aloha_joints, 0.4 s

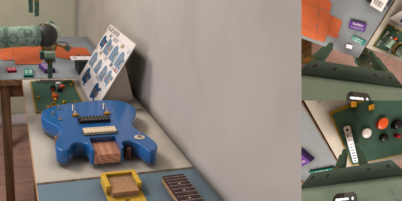R joints 103 0 -98 78 -118 99 61, 498 64 39, 0 0 -100, -23 -97 0, 29. L joints 147 53 -112 94 163 -129 85, 490 320 292, 0 0 -100, 0 -100 0, 110. Torso joints 235. Base. Camera -8 -1820 627, 46 82 -34, 88 -47 7
[2.557, 0.923, -1.948, 1.637, 2.842, -2.250, 1.489, 1.00, 1.795, -0.008, -1.706, 1.357, -2.067, 1.724, 1.071, 0.27, 0.235, 0.000, 0.000, 0.000]

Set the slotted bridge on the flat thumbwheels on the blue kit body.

[2.557, 0.923, -1.948, 1.637, 2.842, -2.251, 1.489, 1.00, 1.771, -0.008, -1.713, 1.344, -2.071, 1.707, 1.068, 0.27, 0.235, 0.000, 0.000, 0.000]
